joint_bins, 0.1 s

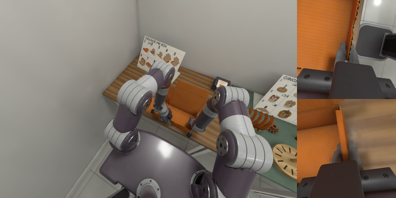R joints -18 45 35 107 18 -35 -1, 435 -105 36, 49 -2 -87, 3 -100 4, 13. L joints -7 38 46 99 -73 -27 -10, 345 55 30, 3 -45 -89, -100 -1 -2, 7. Torso joints 814. Base. Camera 3 35 836, 46 27 -84, 50 -87 0

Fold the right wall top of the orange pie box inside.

128 128 128 128 128 128 128 23 128 128 128 128 128 128 128 0 128 128 128 128
